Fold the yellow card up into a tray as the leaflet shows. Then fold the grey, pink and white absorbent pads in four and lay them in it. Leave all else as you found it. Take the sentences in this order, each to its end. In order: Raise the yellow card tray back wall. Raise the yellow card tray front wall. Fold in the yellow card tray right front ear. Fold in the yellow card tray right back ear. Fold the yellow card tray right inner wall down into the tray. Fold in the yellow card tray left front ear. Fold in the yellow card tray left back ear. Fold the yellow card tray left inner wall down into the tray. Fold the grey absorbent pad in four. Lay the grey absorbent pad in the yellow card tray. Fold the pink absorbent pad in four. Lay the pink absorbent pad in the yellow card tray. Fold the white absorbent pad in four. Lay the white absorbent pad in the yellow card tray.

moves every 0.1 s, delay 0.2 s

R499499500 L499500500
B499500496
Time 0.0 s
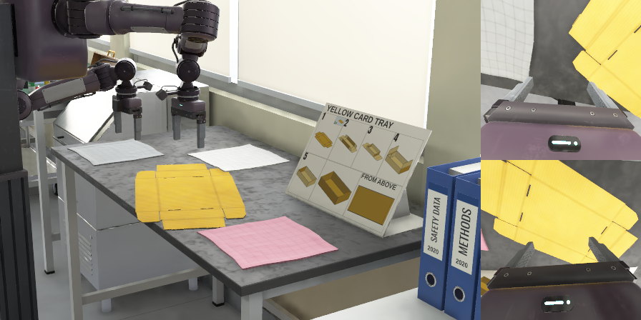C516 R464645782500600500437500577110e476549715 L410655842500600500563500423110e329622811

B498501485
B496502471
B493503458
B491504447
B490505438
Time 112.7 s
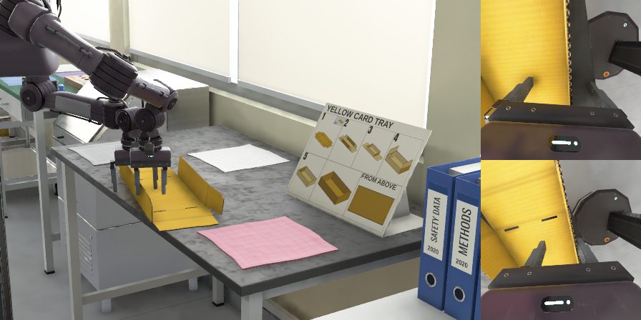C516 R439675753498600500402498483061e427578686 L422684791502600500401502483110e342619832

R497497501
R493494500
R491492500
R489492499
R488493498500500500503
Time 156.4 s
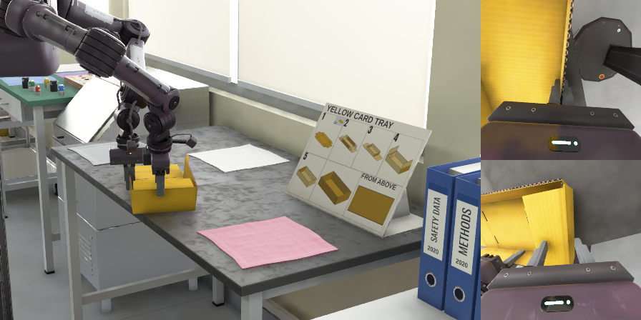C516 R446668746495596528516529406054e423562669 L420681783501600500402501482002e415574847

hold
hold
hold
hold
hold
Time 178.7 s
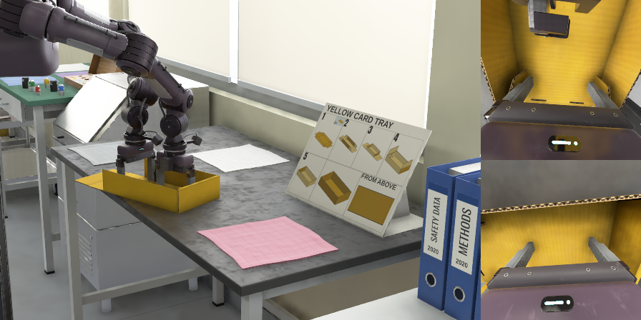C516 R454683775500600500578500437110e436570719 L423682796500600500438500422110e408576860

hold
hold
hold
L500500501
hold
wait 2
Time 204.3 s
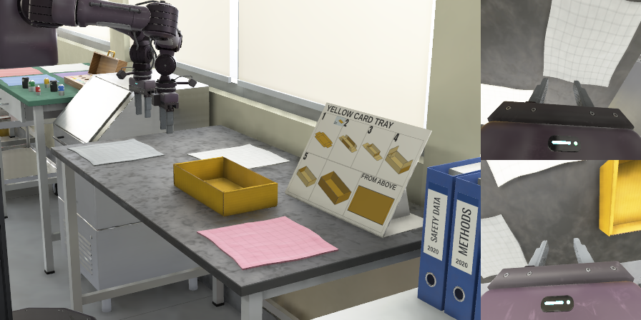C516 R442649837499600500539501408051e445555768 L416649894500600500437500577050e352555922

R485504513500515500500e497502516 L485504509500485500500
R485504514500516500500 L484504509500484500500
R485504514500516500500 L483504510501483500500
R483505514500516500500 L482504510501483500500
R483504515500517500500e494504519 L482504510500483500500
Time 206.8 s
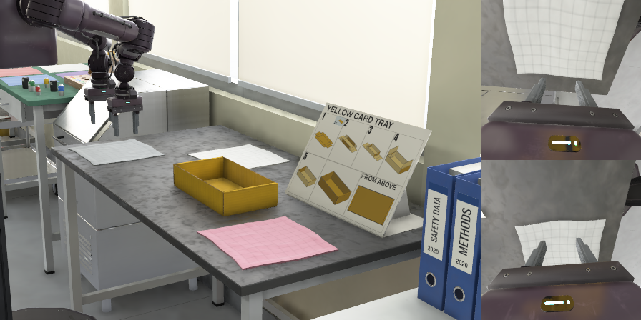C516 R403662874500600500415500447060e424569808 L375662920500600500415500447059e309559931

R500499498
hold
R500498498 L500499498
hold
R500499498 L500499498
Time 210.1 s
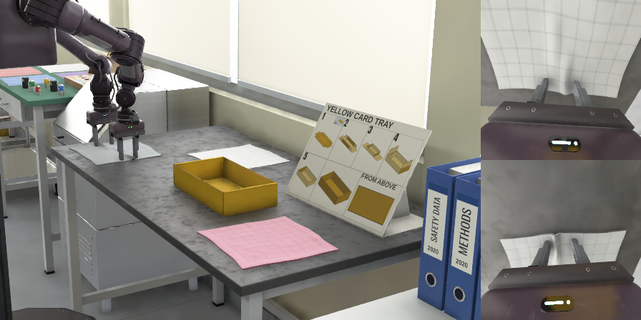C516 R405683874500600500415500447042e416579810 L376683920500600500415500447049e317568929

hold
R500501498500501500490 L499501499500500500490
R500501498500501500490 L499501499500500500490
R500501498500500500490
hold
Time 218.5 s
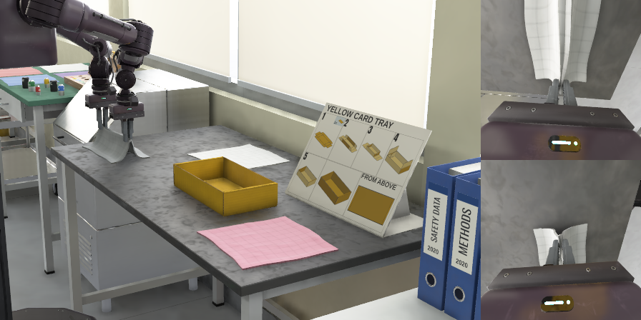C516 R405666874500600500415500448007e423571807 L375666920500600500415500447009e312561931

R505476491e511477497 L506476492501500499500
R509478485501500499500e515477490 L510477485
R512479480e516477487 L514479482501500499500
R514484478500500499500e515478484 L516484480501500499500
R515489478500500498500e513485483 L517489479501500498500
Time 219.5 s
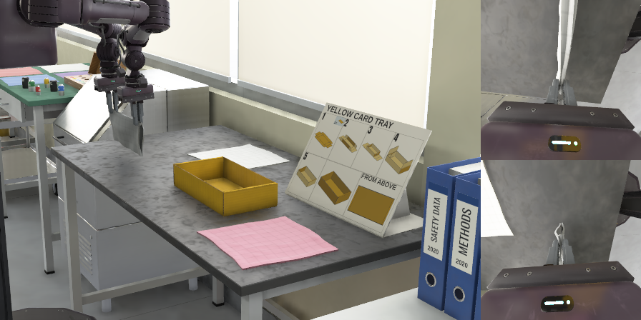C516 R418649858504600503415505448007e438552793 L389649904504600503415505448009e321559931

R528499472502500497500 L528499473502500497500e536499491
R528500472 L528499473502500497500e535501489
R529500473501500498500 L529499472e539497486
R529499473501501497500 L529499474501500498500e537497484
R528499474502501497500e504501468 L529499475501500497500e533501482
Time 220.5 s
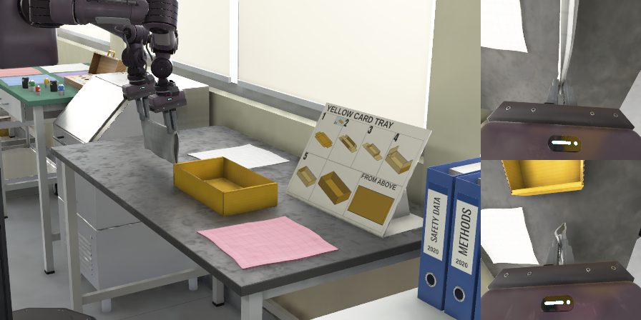C516 R449649830513599508415515449007e446548760 L421649877513599508415515450009e357558918

R513499489501500498500 L513499489
R507499494 L507499494500500499500
hold
hold
hold
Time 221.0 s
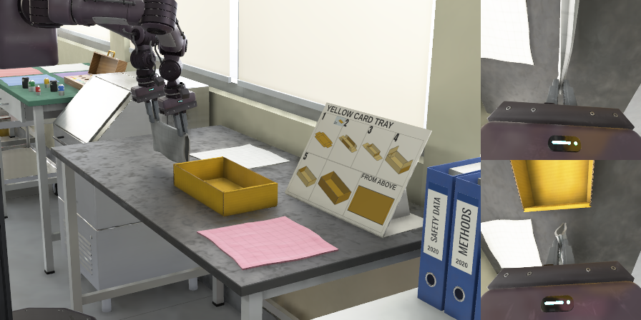C516 R457649824515599509415517450007e446548751 L429649871514599509415517450009e365560911

hold
L498500500
R498500501 L498500501
hold
L498499501
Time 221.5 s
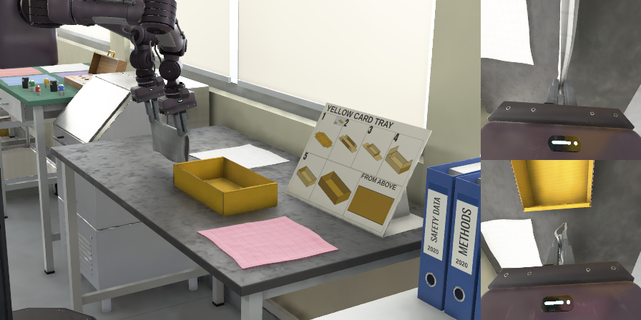C516 R457649824515598509415517450007e446548751 L429649871514599509415517450009e365560911

hold
hold
hold
hold
hold
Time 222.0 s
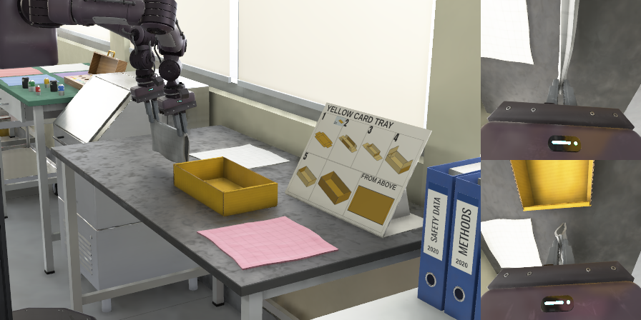C516 R456649824515598509415517450007e446548751 L429649871515599509415517450009e365560911

hold
hold
hold
hold
hold
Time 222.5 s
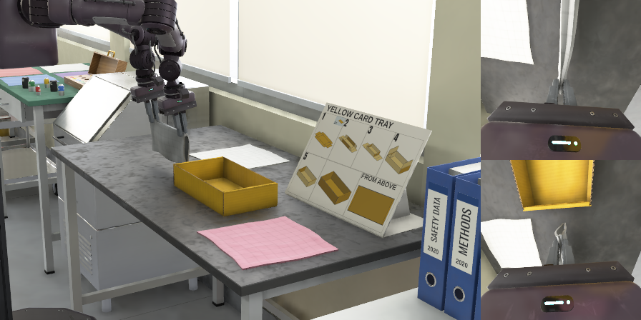C516 R456649824515598509415517450007e446548751 L429649871515599509415517450009e365560911

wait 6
R495505498502500497500 L494506498502500497500
R491512496503500495500 L490512495503500495500
R487515493503500494500 L487515494503500494500
R486514492504500493500 L487515493504500493500
R485513492505500493500 L485513492505500493500e497507501
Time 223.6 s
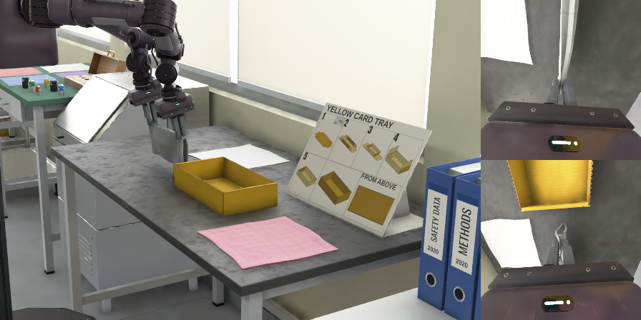C516 R455652823518598511416521450007e445550750 L427652870518598511416521450009e364561912

R485511492505500492500 L484511492504500493500e497506500
R484510491505500492500 L484510491504500492500e497507500
R483510491505500492500e497506491 L483511491505500492500
R482511491505500491500 L482512491505500492500
R482513491505500491500 L482513490505500492500
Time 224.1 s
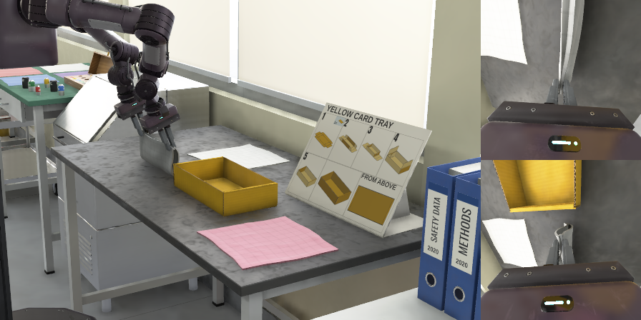C516 R447659819531593519420536452007e444555743 L419659866531593519420536452009e361566912

R482515491505500492500e495514491 L482515490504500492500
R482515491505500492500e494516491 L482515490504500492500
R482515491505500492500e496514497 L482515490505501492500
R483514491504500493500e499512507 L483515491504500493500
R484514491504500493500e501513517 L484514492504500493500
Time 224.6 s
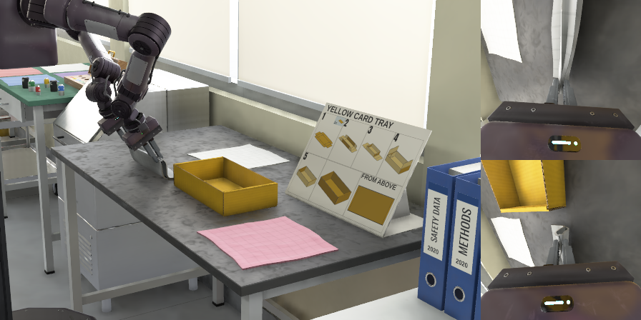C516 R437667813545585527427552457007e441561738 L410667860545585527427552456009e361573909

R486514493505500493500e500518520 L485514492504500493500
R487514494505500493500e494528514 L486514493503500494500
R488513494504500493500e487535506 L487513494503500494500
R489511494504500494500e486532504 L489511494503500495500
R492508496503500495500e489524505 L491509495502500496500
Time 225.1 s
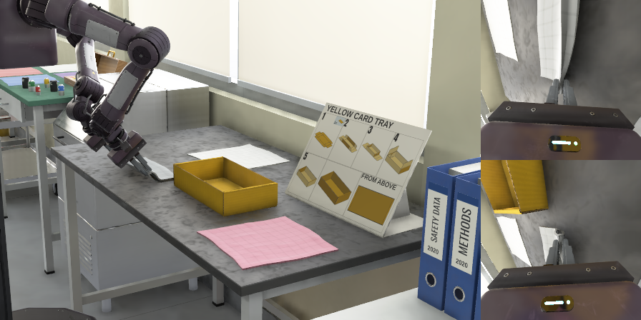C516 R429676808555577532434564461007e440571744 L401676855555577533434564461009e364579902

R496504498502500496500e494513504 L495505498
hold
hold
L499500500
hold
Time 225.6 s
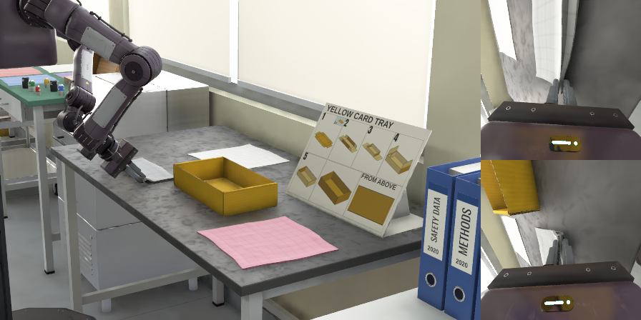C516 R426680806560572535438569463007e435582746 L398680853560572535438569463009e366582897

R498499500500500500525 L499499500501500500523
hold
R500499501e498501494
R500499501e498502493
hold
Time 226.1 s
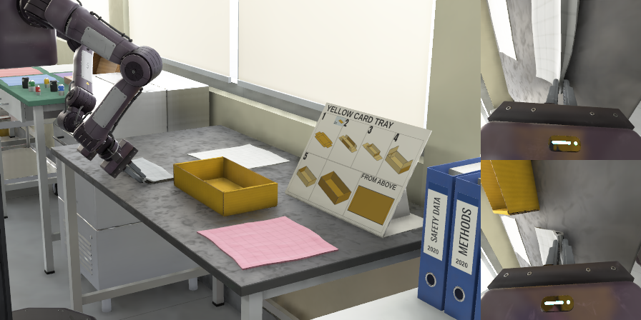C516 R426680806560572535438569463011e435582746 L398680853559572536438569464009e365583897

hold
hold
R498500500 L499500500
R499498501e498500493 L500499501
R500496501e497499489 L500497501
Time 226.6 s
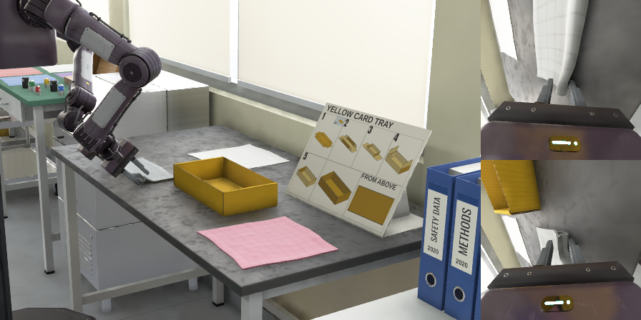C516 R426680807560572536438570464031e434582744 L399680854560572536438570464031e365583898

R500494500e497499489 L500494501
R496491499e497500489 L497491499
R492489497e495502489 L492489497
R488486494e493503488 L488486494
R486484493e492505488 L486484492
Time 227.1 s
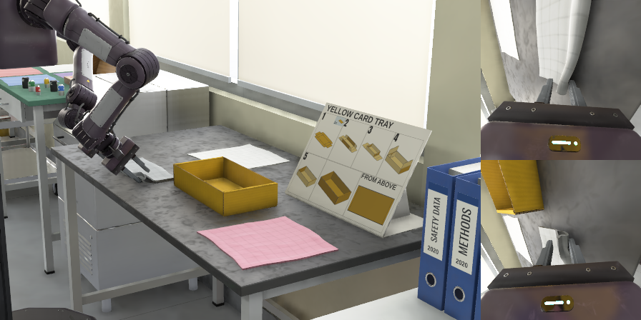C516 R426677806560572535438569463032e433583740 L399677854559572536438569463032e364582899

R486482493e492505488 L487483493
R489482494e493504489 L489483494
R494489497e496502493 L494489497
L498496500
hold
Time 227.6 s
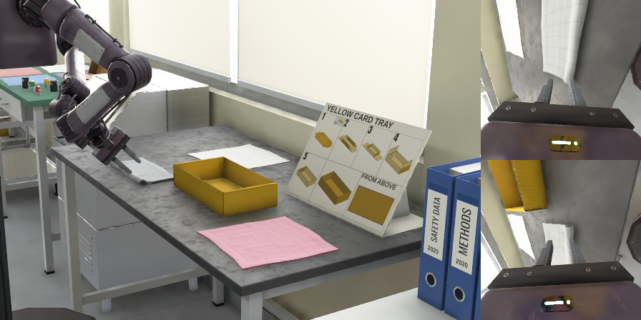C516 R420668803560572535438569463032e429585733 L392669850559572536438569463032e354588904

L499500500
R498499500500500500503 L499499500499500500503
R498497503498497500500 L498497504498500502500
R498496506496493501505e502489490 L498495510498500504505
R498496508495491501500e499488483 L499493513497500506500
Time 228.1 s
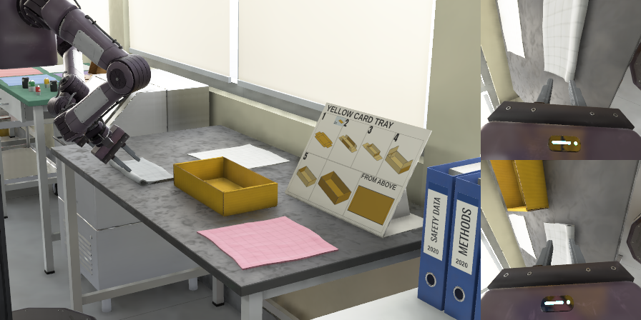C516 R420668803560572535438569463032e428585733 L392668850559572535438569463032e353588905

R499496508495491501503e498488482 L500492515495500507500
R499496509495490502500e497487482 L499491516495500508500
R498496510494488502503e498486483 L499490517495500509506
R498496511493487502500e500486487 L498490518494500509500
R498497511493487502504 L499489520494500509503
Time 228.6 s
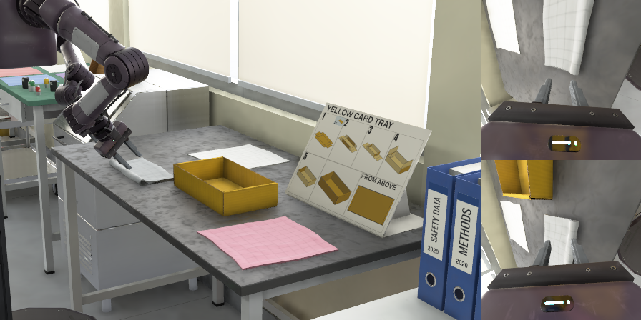C516 R420666807552577538444564448040e428579725 L392664857550581530430558459037e345584914

R499498511493486502500 L500489521494500510500e481496508
R499498511492486503503 L499489521494500511504
R498499512492485503500 L498488521494500511500
R498500511492484502504 L499487521495500510503e500480511
R499500511491484502500 L499488520495500510500e504475511
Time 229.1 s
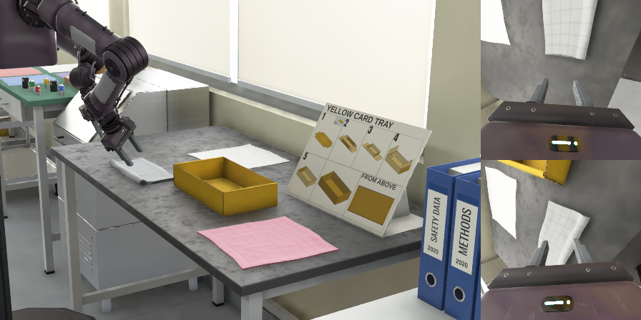C516 R420665813539584538458553427050e429573721 L392658868533592519421538453050e333581920

R499500511491484503504 L499489520494500510503e503475509
R498501511491484503500 L499489519494500510500e502476509
R499501510490484502504 L498488517495500509500e503477507
R499501510490484502500 L498489515495500508500e503478506
R499502511491485503504 L498490514495499508504e504481504
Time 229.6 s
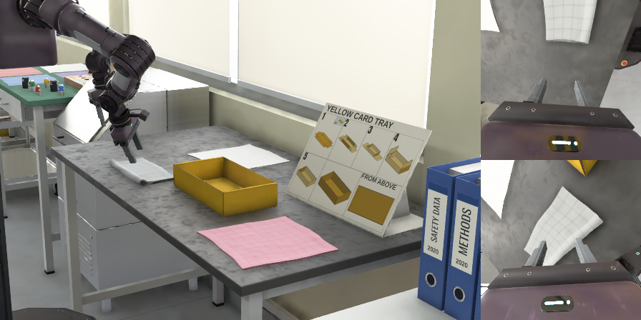C516 R420665820525591534481539410058e433573728 L392652879514599509415517450056e333569926

R499503511491485503500 L498492513496500507500e504486502
R500503510491484502504 L499493510497500505500e504489501
R500503510492485502500 L499496505499500503500
R499503509492486502503 L499498501
R499503509492486502500
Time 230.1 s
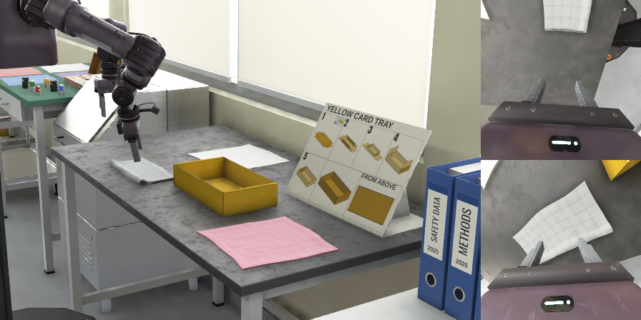C516 R421666827512597523509522403070e438575743 L391647887501600500414501449060e334559929

R500503509493487502503
R501503508493488502500
R500504507493488501500
R500504507494489501500
R500504506495490502504
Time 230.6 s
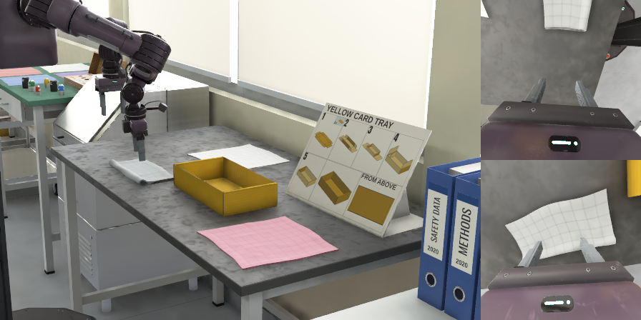C516 R421668832503599510533508406076e440575758 L391647887500600500414500449060e334559929

R500504505496491501500
R500505504496493501500
R500510502
R500516500500499500500
R500518499
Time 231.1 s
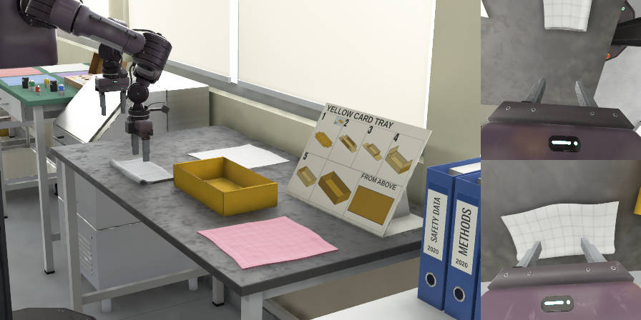C516 R421671835500600500550500413080e439575769 L391647887500600500414500449060e334559929

R499517499
R499513499
R500509499
R499506499
R499504499
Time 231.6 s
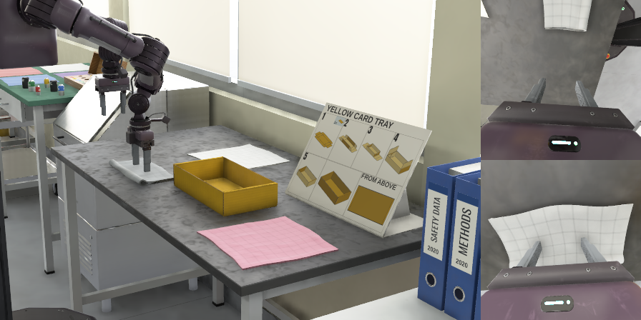C516 R421680836500600500551500414080e437579770 L391647887500600500414500449060e334559929

R500502499
hold
hold
hold
hold
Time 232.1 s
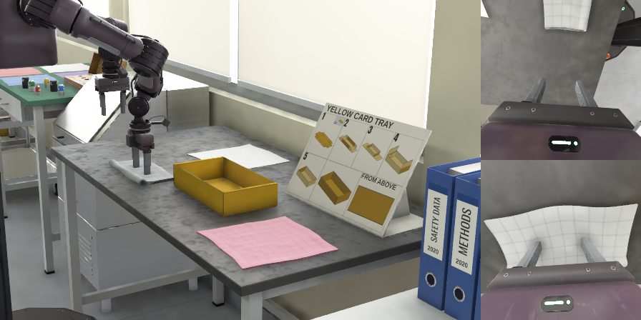C516 R421682836500600500551500414080e437580771 L391647887500600500414500449060e334559929

L501499499
hold
hold
hold
R499501499500500500490
R499501499500500500490
R500501499500500500490
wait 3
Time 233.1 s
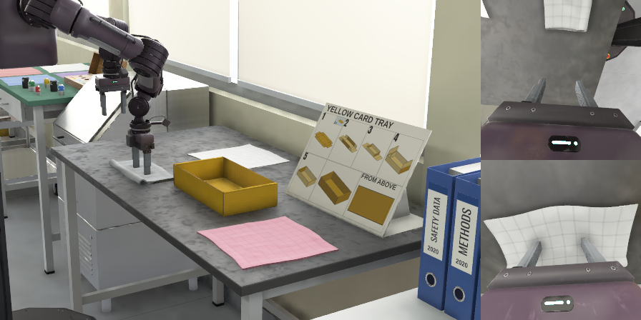C516 R421682836500600500551500414078e437580771 L392647887500600500414500449060e335559929

hold
hold
R499501498500500500493
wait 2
L499500498
R499501498500500500491
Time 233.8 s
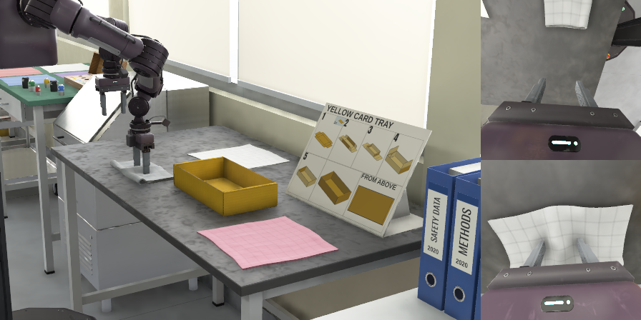C516 R421682836500600500551500414063e437580771 L392647887500600500414500449060e335559929

hold
L500499499
hold
R500501498500500500492
hold
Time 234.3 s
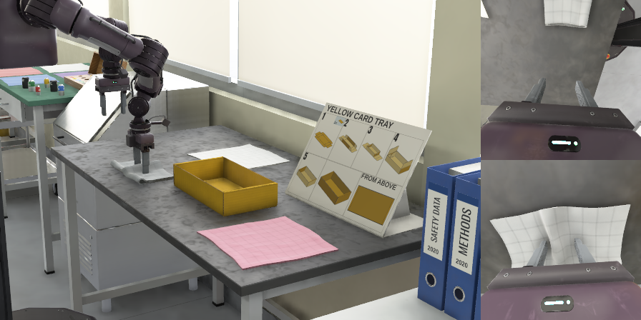C516 R421682836500600500551500414055e437580771 L392647887500600500414500449060e335559928

hold
hold
R499501499500500500492
hold
R500501498
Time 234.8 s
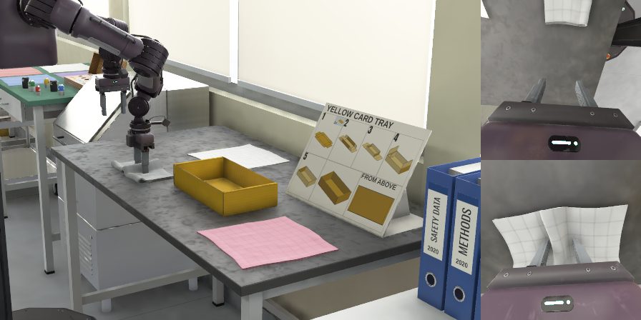C516 R421682836500600500551500414040e437580771 L392647887500600500414500449060e335559928

hold
R499501498500500500492
hold
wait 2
R500501498500501500492
hold
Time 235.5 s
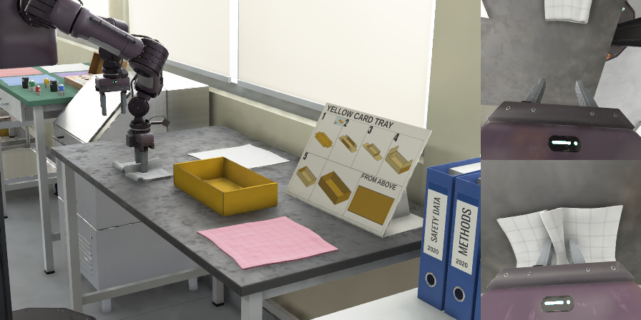C516 R421682836500600500551500414031e437580771 L392647887500600500414500449060e335559928

hold
hold
R499501498500500500490
R499501498500500500490
hold
hold
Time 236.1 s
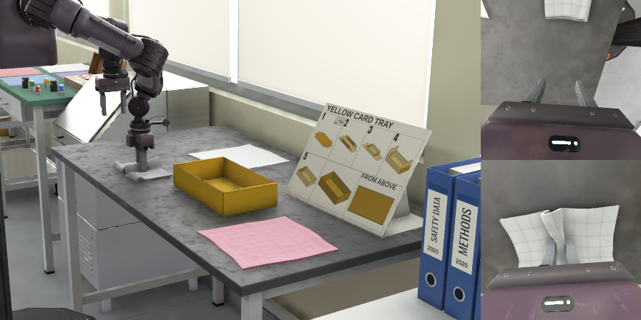C516 R421682836500600501551501414015e437580770 L392647887500600500414500449060e335559928

R499501498499500500494
hold
R500502499500500500494
hold
R499501498
hold
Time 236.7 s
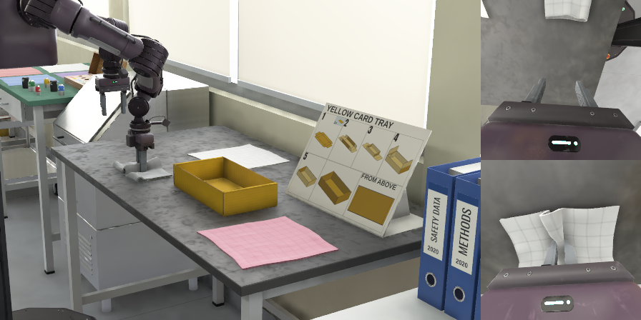C516 R421682836500600500551500414012e437580771 L392647887500600500414500449060e335559928

R500501498500500500494
hold
R499502498500500500495
R499502498500500500495
R500501498500500500495
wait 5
R499498498
R499493498
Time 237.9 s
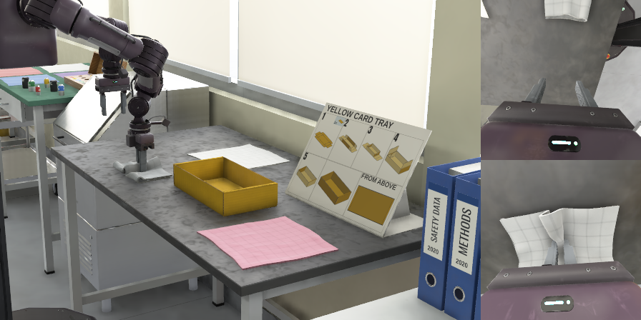C516 R421682836500600500551500414011e437580771 L392647887500600500414500449060e335559928

R500489498
R500485499 L499499499
R499482499
R499480500e505489501
R500479499
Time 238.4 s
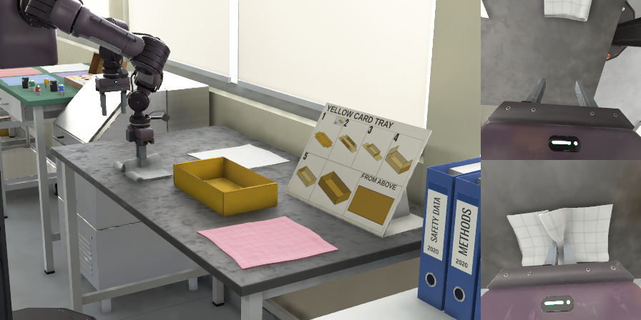C516 R421677836500600500551500414010e438578770 L392647887500600500414500449060e335559928

R500481499
R499488499
hold
hold
hold
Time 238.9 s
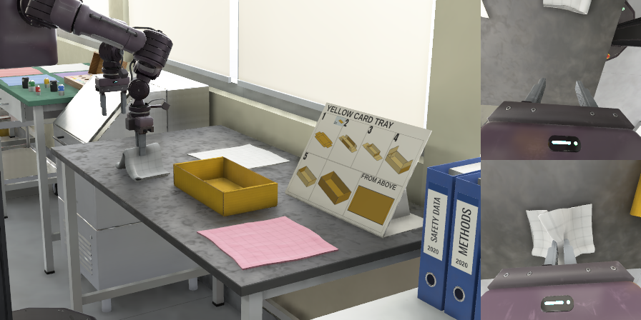C516 R421668836500600500551500414010e440574769 L392647887500600500414500449060e335559928

hold
R500487499e503492502
R500474499e508478503
R501468498e510468505
R501466497e510463504
R501467497e508464503
R502471496e505467503
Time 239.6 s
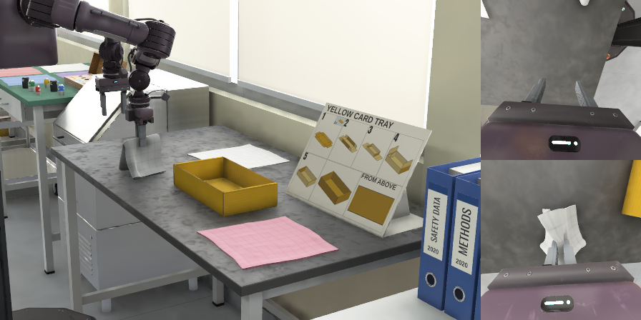C516 R422659836500600501551500414010e443565770 L392647887500600500414500449060e335559928

R506475493e504473495
R509478490e503477490
R513481487e503478488
R517484484e501483483
R519487483
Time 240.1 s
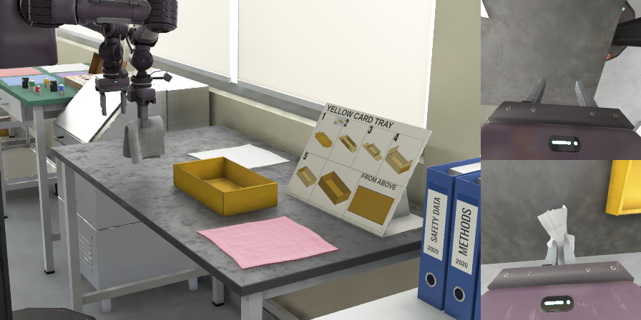C516 R424644833500600500551500414010e446548768 L392647887500600500414500449060e335559928

R520490483
R524493485
R528496487
R532497490
R535497492
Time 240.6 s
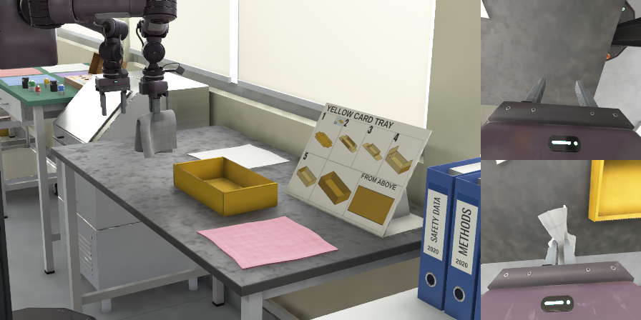C516 R436637825500600500551500414010e446542756 L392647887500600500414500449060e335559929

R537497493
R535497495
R530498497
R523499498
R512499498
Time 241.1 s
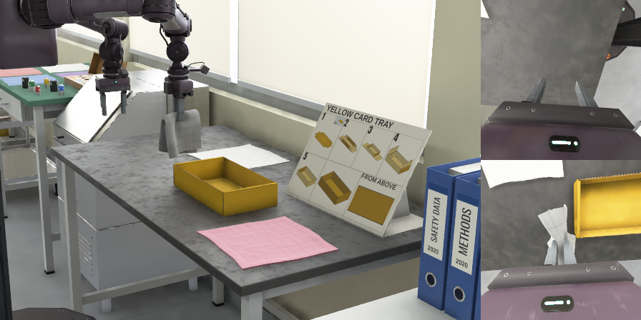C516 R456636820500600500551500414010e446540752 L392647887500600500414500449060e335559929

hold
hold
hold
R499499500
hold
